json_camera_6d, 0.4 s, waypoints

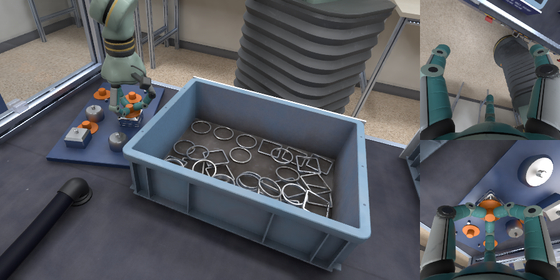R -198 -73 668, -7 76 65, -97 9 -21, 14, tips 0 -16 132, 14 7 132, -13 7 132. L 698 -312 535, -7 75 65, -83 32 -46, 142, tips 0 82 147, 71 -41 147, -71 -41 147. Base. Camera 443, 7 -75 -65
{"right": {"position": [-0.198, -0.073, 0.668], "rotation": [0.215, 0.649, -0.730, -0.974, 0.092, -0.205], "gripper": 0.014, "thumb": [0.000, -0.016, 0.132], "index": [0.014, 0.007, 0.132], "middle": [-0.013, 0.007, 0.132]}, "left": {"position": [0.698, -0.312, 0.535], "rotation": [0.555, 0.574, -0.602, -0.829, 0.321, -0.458], "gripper": 0.142, "thumb": [0.000, 0.082, 0.147], "index": [0.071, -0.041, 0.147], "middle": [-0.071, -0.041, 0.147]}, "base": [0.000, 0.000, 0.000]}

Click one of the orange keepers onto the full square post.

{"right": {"position": [-0.198, -0.065, 0.676], "rotation": [0.215, 0.650, -0.729, -0.974, 0.093, -0.205], "gripper": 0.000, "thumb": [0.000, -0.004, 0.125], "index": [-0.002, -0.002, 0.119], "middle": [0.002, -0.002, 0.120]}, "left": {"position": [0.699, -0.312, 0.535], "rotation": [0.555, 0.574, -0.602, -0.829, 0.321, -0.458], "gripper": 0.142, "thumb": [0.000, 0.082, 0.147], "index": [0.071, -0.041, 0.147], "middle": [-0.071, -0.041, 0.147]}, "base": [0.000, 0.000, 0.000]}
